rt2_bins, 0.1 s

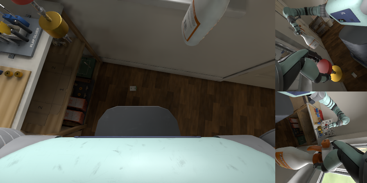R 458 -170 1087, 43 0 -90, 0 100 0, 25, tips 11 20 104, 18 58 106, 2 56 105. L 429 219 1020, 0 0 -100, 0 100 0, 44, tips 13 -11 104, 17 -68 105, 4 -68 105. Base. Head 0 62. Camera 210 -1 1173, 17 0 -99, 0 -100 0

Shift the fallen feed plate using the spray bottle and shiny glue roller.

0 128 128 128 128 128 128 223 128 128 128 128 128 128 128 128 128 128 128 128 128 128 128 162 128 128 128 128 128 128 128 128 128 129 126 125 128 128
